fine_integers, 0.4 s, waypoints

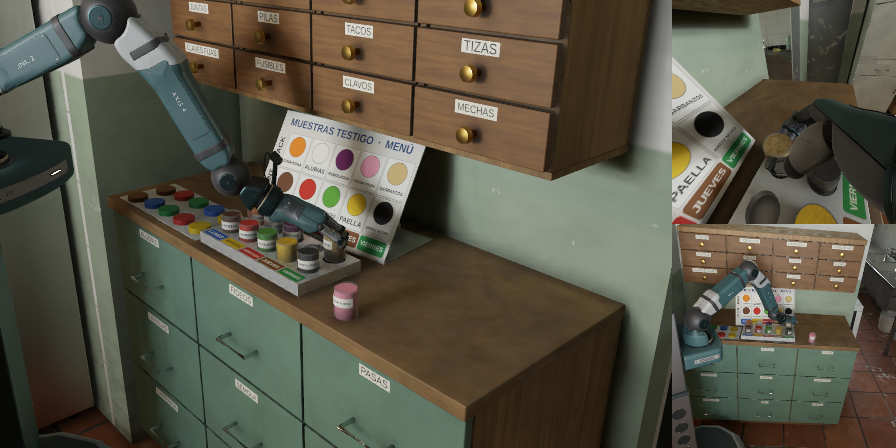R 711 214 931, 34 63 -70, 88 -48 -1, 38, tips 15 21 124, 22 74 125, 4 74 125. Base. Camera 1117 -1047 1500, -28 88 -38, 95 30 0
71113,21409,93148,-22162,-13137,-9260,3777,1540,2113,12436,2162,7396,12546,437,7384,12504,0,0,0

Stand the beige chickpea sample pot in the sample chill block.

71061,21360,91059,-22181,-13129,-9212,2285,1688,3505,12134,2101,6425,12374,413,6962,12408,-1,0,3
